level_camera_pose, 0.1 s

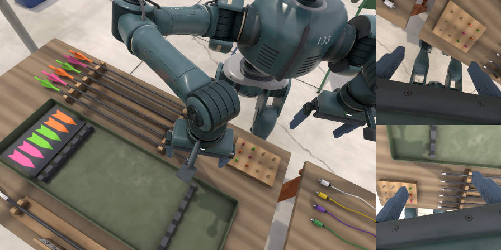R 59 452 173, 0 100 0, -98 0 17, 110. L 383 453 265, 0 100 0, -99 0 17, 110. Base. Camera 1517, 8 87 49, 100 -9 0
R515613293500600500402500517110 L596613316500600500401500517110 B500500500

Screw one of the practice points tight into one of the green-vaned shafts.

B504502500
